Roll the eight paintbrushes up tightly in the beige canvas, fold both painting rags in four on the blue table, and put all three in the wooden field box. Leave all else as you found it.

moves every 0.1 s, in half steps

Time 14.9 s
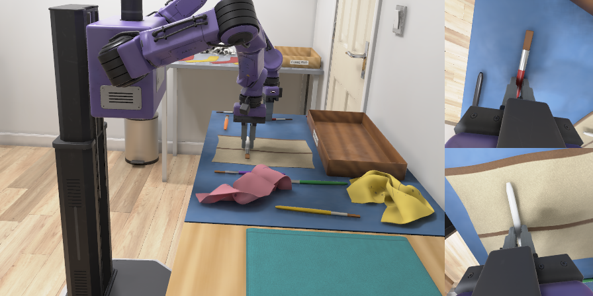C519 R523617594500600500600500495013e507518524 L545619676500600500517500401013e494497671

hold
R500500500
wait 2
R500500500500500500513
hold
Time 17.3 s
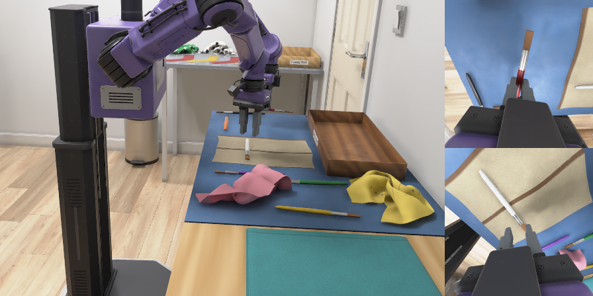C519 R523602580500600500587500451029e496506511 L541604657500600500467500406013e484488667

R499490453500544500500 L481484424500546500500
R499490453500544500500e472486468 L480486419500544500500
R498494452498544501500e474490470 L480488416500544500500
R498498452498544501500 L480492416500544500500
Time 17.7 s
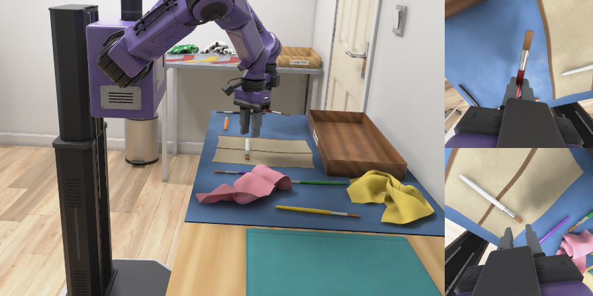C519 R522600572500600500571500430029e491503506 L538601643500600500444500417013e482486663

R498502452498544501500 L480494416500546500500
R498504452500544500500 L479496415498546501500
R499504453500544500500 L480500414498544501500
R499508453500544500500 L480502414498544501500
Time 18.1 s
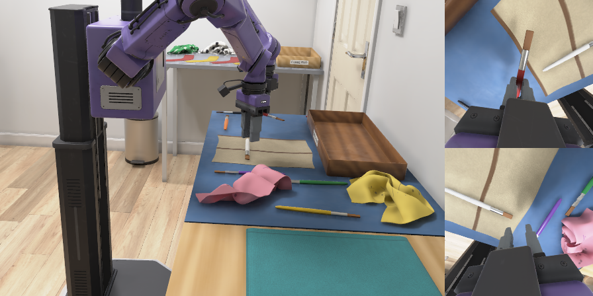C519 R522601564500600500551500414029e487501502 L535600629500600500424500435013e483486659

R499510453498544501500e480496480 L482506418500544500500
R497514454498544501500e483498480 L481506421500546500500
R497516457500544500500 L481510424500544500500
R500520460500544500500 L482512425499544498500
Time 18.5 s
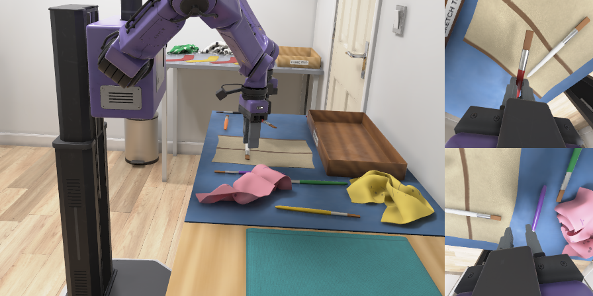C519 R522603556500600500527500404029e484500498 L532601615500600501409500458013e485488653

R500522463500544500500 L482516431497544500500
R500526463500544500500 L485518434497544500500
R500538463499534498500e500506494 L486520441500544500500
R498550462499522498500 L487522445500544500500
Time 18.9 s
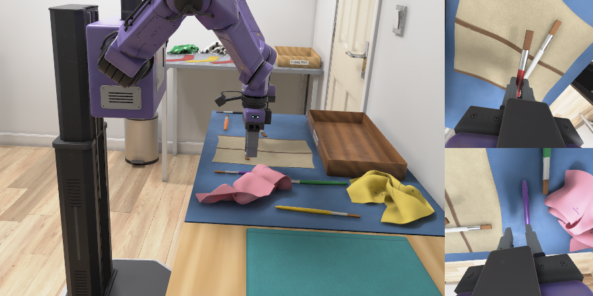C519 R522606550500600501504501400029e482500497 L529604605500600500402500479013e488492649

R498556467498512501500 L489524451500540500500
R497554476 L490528458500534500500
R499544487 L491534465500522500500
R499530496 L492538473
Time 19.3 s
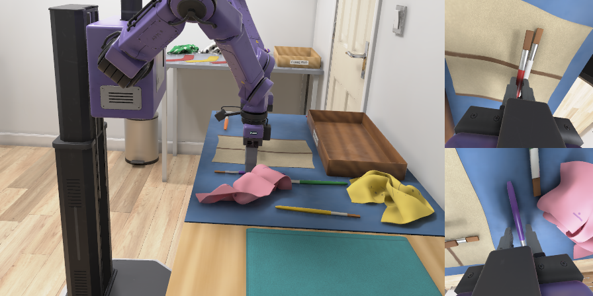C519 R522616545499600500497500400029e485503497 L527609596500600501400500503013e491496644

R500516500 L494534481
L498526489
hold
hold
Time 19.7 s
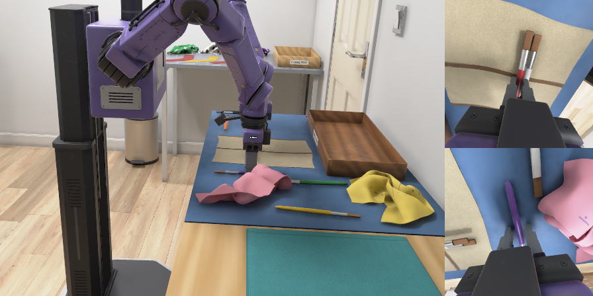C519 R522619545500600500497500400029e487504498 L527614593500600501400500505013e493499641

hold
L498500501
hold
hold
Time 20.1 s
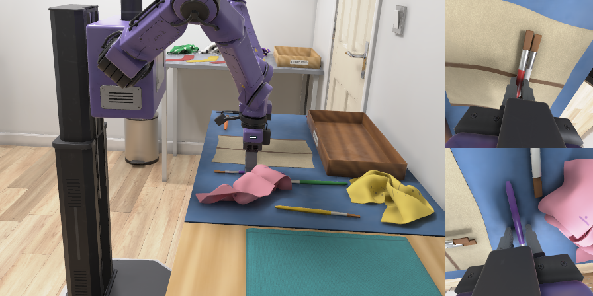C519 R522619545500600500497500400029e487504498 L527614593500600500400500505013e493499641

R500500500500500500497 L500500500500500500511
hold
R500500500500500500497
hold
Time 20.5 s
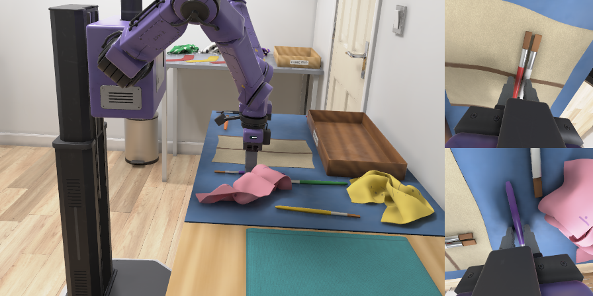C519 R522619545500600500497500400023e487504498 L527614593500600500400500505024e493499641

R500500500500500500497
hold
R500500500500500500497
hold
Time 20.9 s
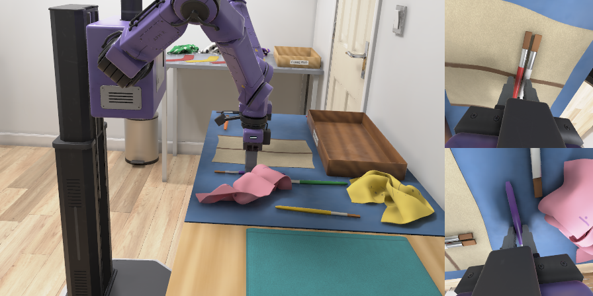C519 R522619545500600500497500400017e487504498 L527614593500600500400500505024e493499641

R500500500500500500497
hold
R500498500500500500497
hold
R500498500500500500497
hold
R500500500500500500497
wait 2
R498494501 L501494502
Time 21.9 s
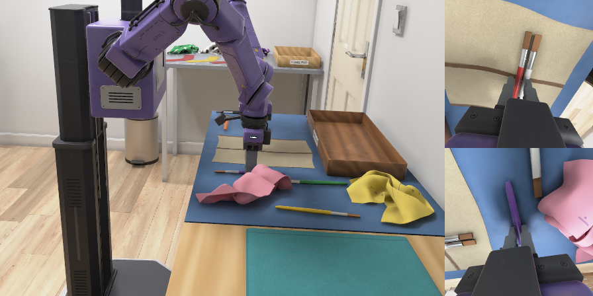C519 R522618545500600500497500400013e486504498 L527614593500600500400500505024e493499641

R498488501 L501486504
R500474506e485494492 L504472510
R502464509502498499500e481490490 L507460518
R502460514500490500500e482490492 L515450529499496498500
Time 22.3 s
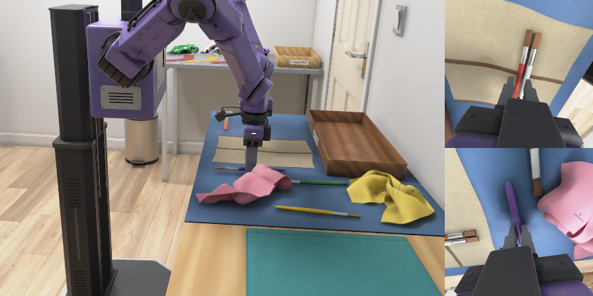C519 R522615545500600500497500400013e484503497 L527611595500600500400500505024e492497643

R503462516500480500500e488492495 L524446540497490500500
R503466521500472500500e495496497 L533448553496480498500
R504468526500466500500e499498498 L542452564495468497500
R505470530500462500500e503500503 L550458573496460495500
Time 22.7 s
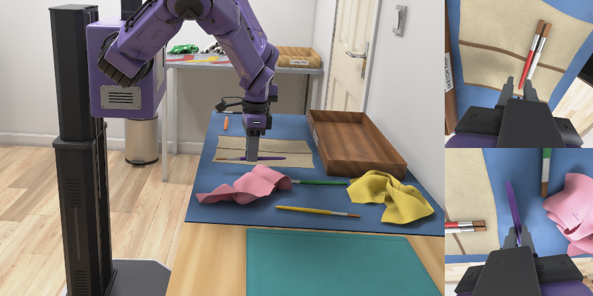C519 R523609549500600500511500401013e483502496 L532602603501600498400501495024e489492652

R506472534500460500500e507502508 L555460579495458494503
R507474536500460500500e511502509 L561464585495458494500
R507476539500460500500e513502512 L565468590493458495500
R507480542500460500500e519504515 L567474593493458495500
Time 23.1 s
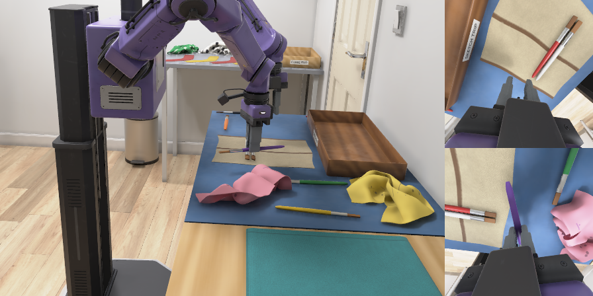C519 R523605554500600500531500405013e484502498 L541596615505600496404504473027e487489660

R507482544500460500500e520504520 L570480596495460494500
R508486546500462500500e524506522 L570484596496462495500
R509488547500462500500 L571486594496462495503
R508490549500462500500 L571490594496462495500
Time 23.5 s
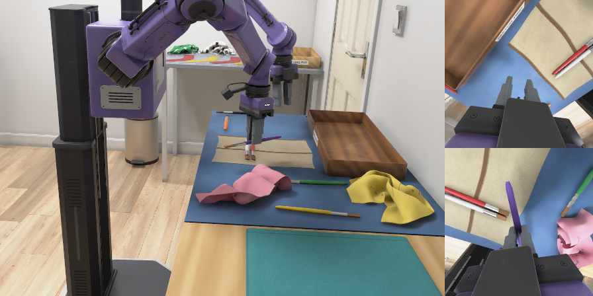C519 R525602562500600500555500416013e488503501 L554592633509599494414505449030e487490668

R509492550500460500500 L573494593495462494500
R509496550500460500500 L573498593495464494500
R509498550502460499500 L573500593495464494500
R508500549502462499500 L576502593496462495500
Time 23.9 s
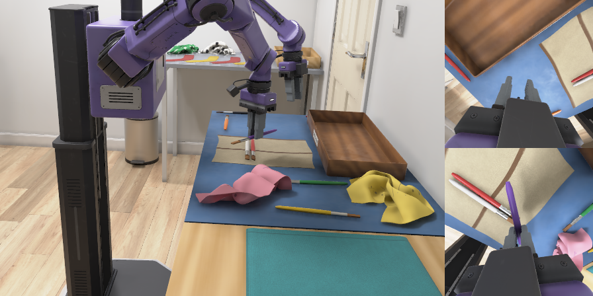C519 R526601571500600499573500431013e493504507 L566591649513599493428505431030e490494673

R508502549502462499500e528518526 L576504593496462495500
R509504547500460500500 L576508593495462494500
R509508547501460502500 L576512590495460494500
R508510546500460500500 L576516590495458494500
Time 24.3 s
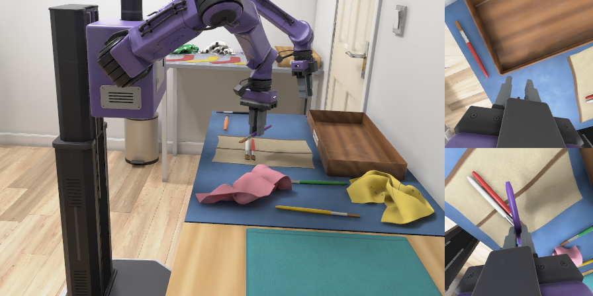C519 R528601579500600500587500450013e497507512 L579593665517598493445504417030e495500677

R507514544500460500500 L576520587495458494500
R507516542502462499500 L574524582493458492500
R506518537502462499500 L571528576493458492500
R506520534502462499500e523530520 L566532567495456491500
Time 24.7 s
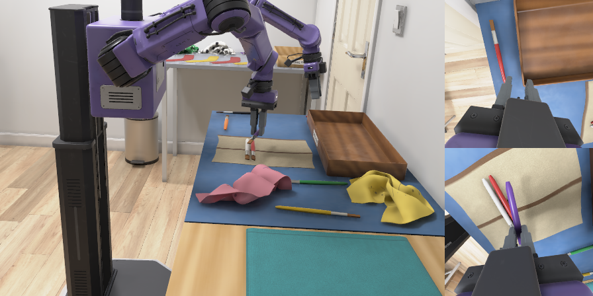C519 R529604586500600500596500471013e502510517 L591596679522597495467502405030e501511680

R505522530500462500500e523534517 L560534557496456493500
R505526527500466500500 L551534543495460494500
R505530524500472500500 L543534531495466494500
R504534520500482500500 L535534522496474495500
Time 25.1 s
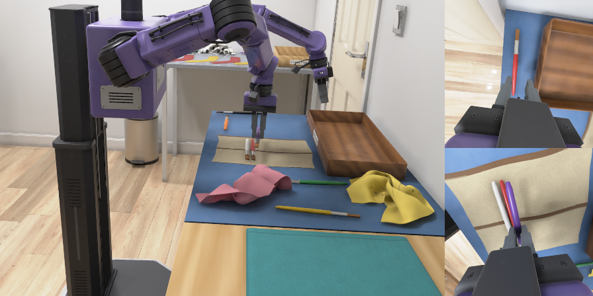C519 R530608591500600500600500491013e505515520 L600602688526597497491500400030e507523679

R502538517 L529532515499482496500
R501534510 L519526507
R500524506 L513520502
R500512503502500499500 L507512499
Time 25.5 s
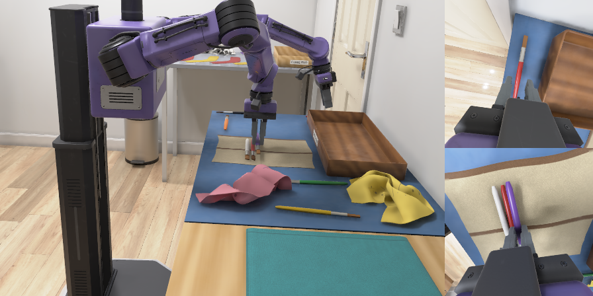C519 R530614593500600499600500495013e507519524 L604607690527596499498499400030e509531678

R500506500
hold
hold
hold
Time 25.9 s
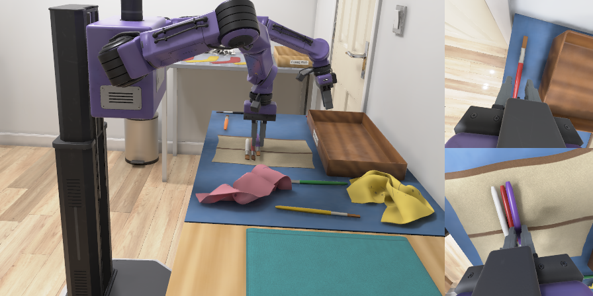C519 R530615594500600500600500495013e508519524 L605608690527596499499499400030e510532678

L503510500
R500498500500500500511 L506522500
L509536498
R500500500 L511542498
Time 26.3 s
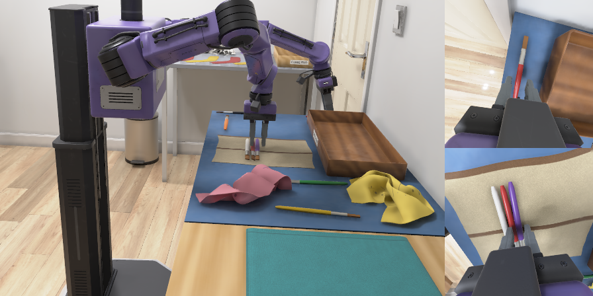C519 R530615594500600500600500495024e508519524 L606612690527596499499499400030e510536677

L511544498
L510538499
L507524499
L503512500
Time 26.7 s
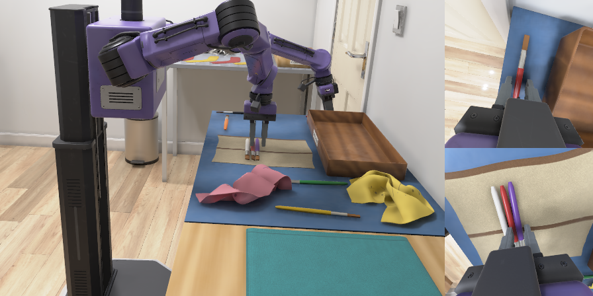C519 R530615594500600500600500495024e508519524 L607618690527596499499499400030e511546676

hold
hold
L500500500500500500497
hold
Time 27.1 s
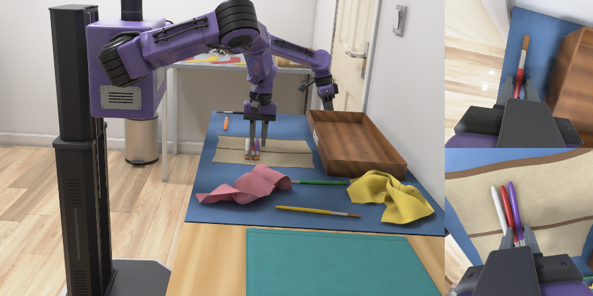C519 R530615594500600500600500495024e508519524 L607618690528596499499499400027e511547676

L500500500500500500497
hold
L499500498500500500497
hold
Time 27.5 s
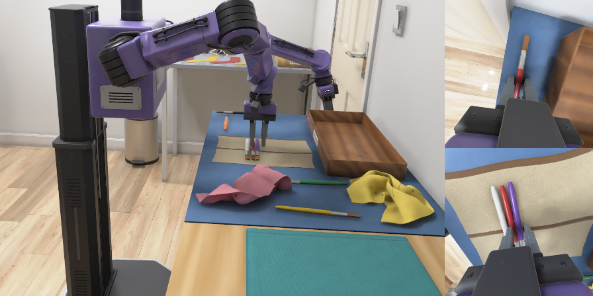C519 R530615594500600500600500495024e508519524 L607618690527596499499499400022e511547676

L500500500500500500497
hold
L500498500500500500497
hold
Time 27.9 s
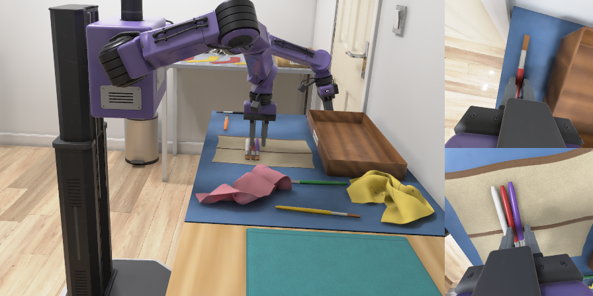C519 R530615594500600500600500495024e508519524 L607618690527596499499499400016e511547676

L500498500500500500497
hold
L500500500500500500497
hold
hold
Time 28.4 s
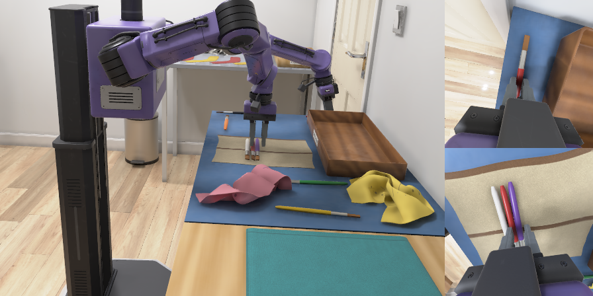C519 R530615594500600500600500495024e508519524 L607618690527596499499499400014e511547676

L497500500500500500497
hold
hold
L500500500
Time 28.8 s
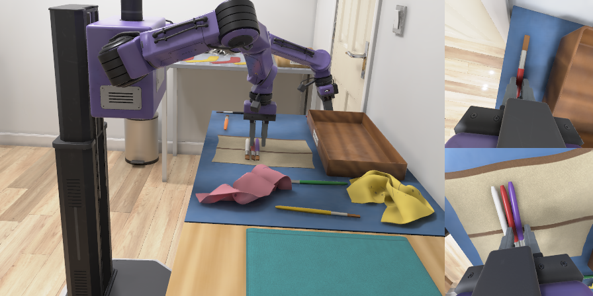C519 R530615593500600500600500495024e508519524 L607618690528596499499499400013e511546676

hold
hold
hold
R500492500 L500494500
R500484500 L497486500
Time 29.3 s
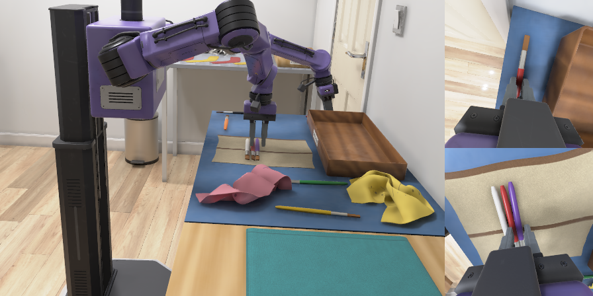C519 R530615594500600500600500495024e507519524 L607618690527596499499499400013e511546676

R502468496 L492470497
R503456492 L485456492
R505444485500504500500e485478476 L473440481
R509440479500512500500 L462430469
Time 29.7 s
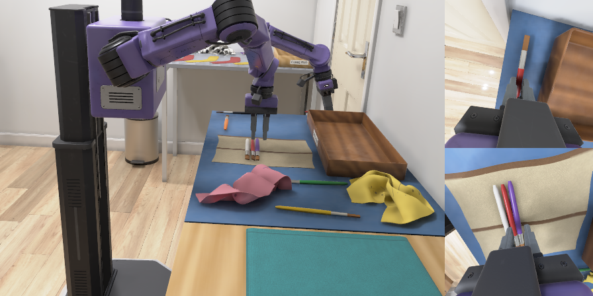C519 R531608592500600500600500495024e506515521 L605612688528596499499499400013e510535677

R512442471500524500500 L451428455500506500500
R515448466500536500500 L443432444500512500500
R518456463500542500500 L438442435498526501500
R521460460500546500500 L437452430500536503500
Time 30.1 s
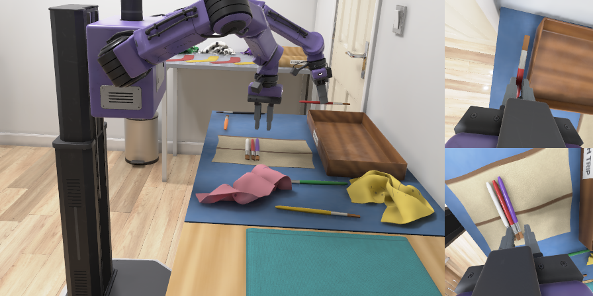C519 R533600588501600500598500481024e502510517 L598601681528596498495500400013e504514677

R523464456498546501500 L437460425500544503500e458434513
R523468453498546501503 L435466419501546502500
R525472449500546500500e478486472 L431470414500546500500
R525474446500546500500e478490469 L428474409500548500500
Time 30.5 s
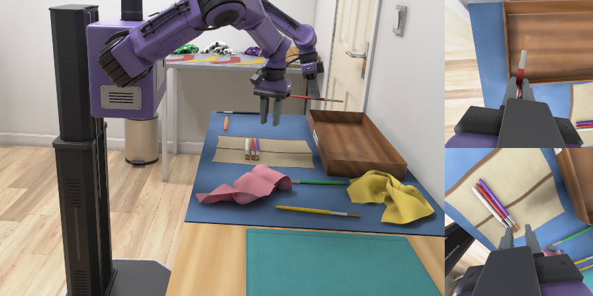C519 R537593580500600500588500452027e497506513 L586594667527596491468500405013e496503678

R527478442500546500500 L426480406498548501500
R528482441500544500500 L426486403500548503500
R528488441500544500500 L425490401500546503500
R530492440500546500503 L426494400500546500500
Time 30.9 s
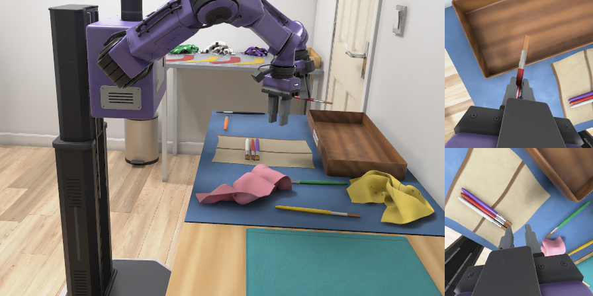C519 R541590571500600500574500433027e494505508 L575591653523596485446500416013e490496678

R531496438500546500500 L425498398500546500500
R531498438500546500500 L425502398500548500500
R530504440498546501500e491502481 L426508397498548501500
R530508440498546501500 L429512400498548501500
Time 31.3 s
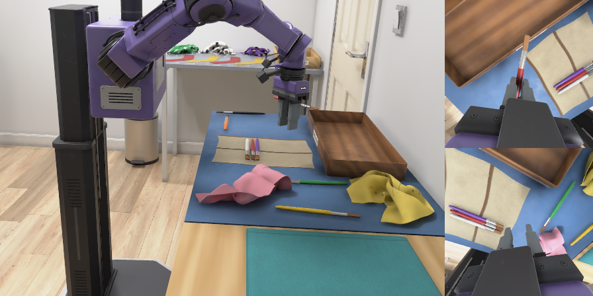C519 R547590560500600501550500414030e491504505 L561591634518596479423500436013e488492676

R528514441498546501500 L429516403498546501500
R528516441500544500500 L431520406500546500500
R527520442499544498500 L434522409500546500500
R526524445499546498500 L439526412500546500500
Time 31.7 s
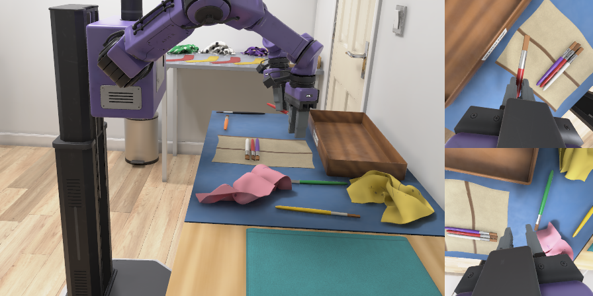C519 R552592551499600500529500404030e491505502 L551594619513596475410500456013e489492672

R526530448499546498500 L443532417498546501500
R526536451500544500500e508516493 L449536423498546501500
R526552448500534500500e512528489 L452540430500546500500
R526568445500522500500e518540487 L458542436500544500500
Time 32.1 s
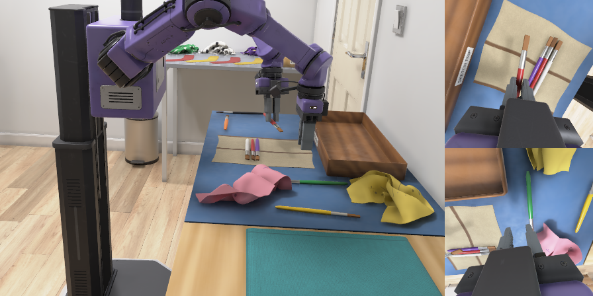C519 R557598541500600500501500400030e492507501 L541600604504596473401500485013e493496667

R523580451e522544489 L464546444500538500500
R520584459e523544493 L471548454500528500500
R512576474e521538497 L477550464500516500500
R507564486e518532500 L485548473
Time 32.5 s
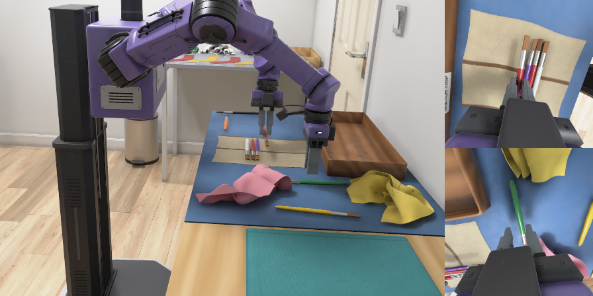C519 R560612534499600500496500400030e496515500 L535608595499596473400500503013e498501662

R503546495 L490538482
R499530498 L495528491
R500516500 L497516497
hold
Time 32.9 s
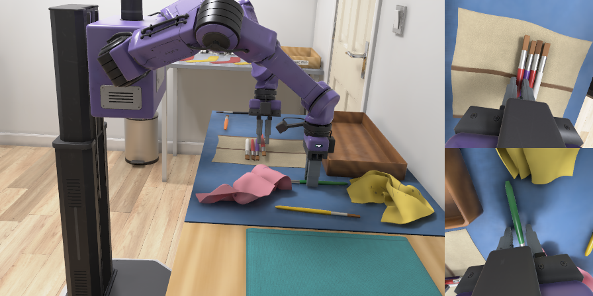C519 R561618533500600500496500400030e498518501 L534614593499596473400500504013e500504659

hold
hold
R500500500500500500497 L500500500500502500511
hold
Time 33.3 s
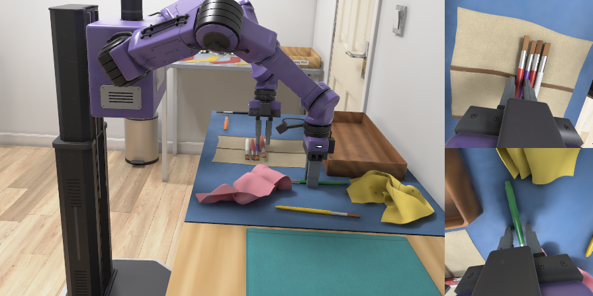C519 R561619533500600500496500400029e498518501 L534614593499596473400500504019e500504659

R500500500500500500497
hold
R498498501500500500497
hold
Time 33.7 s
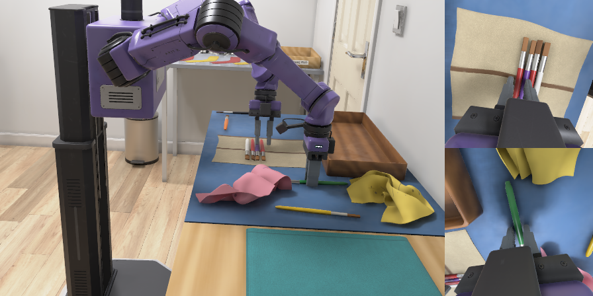C519 R561619533500600500496500400021e498518501 L534614593499596473400500505024e500504659

R500500500500500500497
R500500500
R500500500500500500497
hold
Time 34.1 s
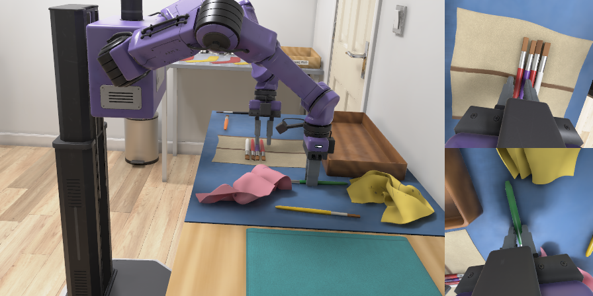C519 R561619533500600500496500400015e498518501 L534614593499596473400500505024e500504659

R500500500500500500497
hold
R500500500500500500497
hold
R500500500500500500497
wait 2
R500492500 L500492500
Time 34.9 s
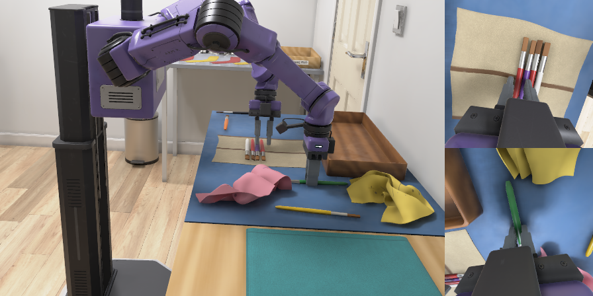C519 R561619533500600500496500400013e498518501 L534614593499596473400500505024e500504659

R498484501 L500484503
R497468505 L496470511
R494454511 L490458522
R489442520500496500500 L481450543506500500500
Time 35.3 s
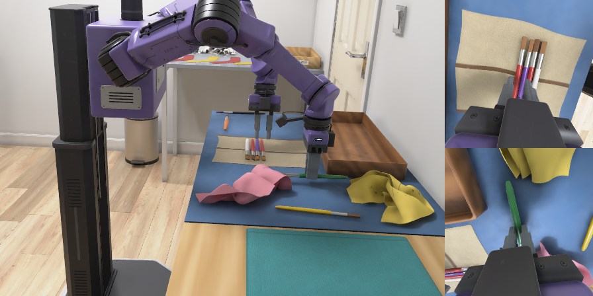C519 R560613534500600500497500400013e497515501 L533609595499596473400500505024e498501661

R484436530500490500500e480470499 L476450561510500499503
R479442537500478500500 L472456575513500499500
R477452541500468500500 L469464583513500499505
R476460545500460500500 L466474588514500501500
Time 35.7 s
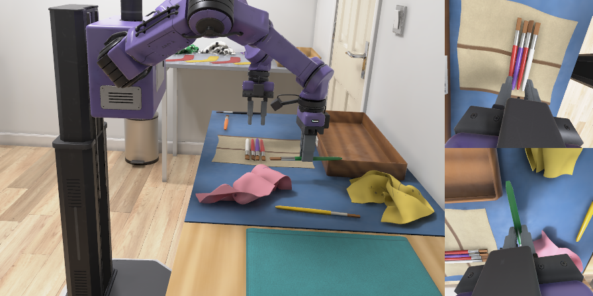C519 R557604540500600500510500400013e494511500 L528601607500598479400501505029e491494668

R475466548500456500500 L465482591514500501500
R472470553500456500500 L465488591513500499500
R472474556500456500500 L464492592511500501503
R469478559500456500500e502494509 L464498592511500501500
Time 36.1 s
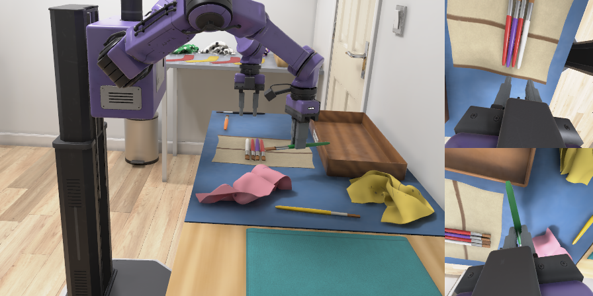C519 R552599549500600500535500406013e492508501 L522599622500599486400500505032e482488675

R469482562498456501500e505498509 L465502594511500501500
R467486563498454501500e508498512 L465508594511500501500
R466490564500454500500 L467512593511500501500e461490537
R464494566501456502500 L465518591513500499500e464492532
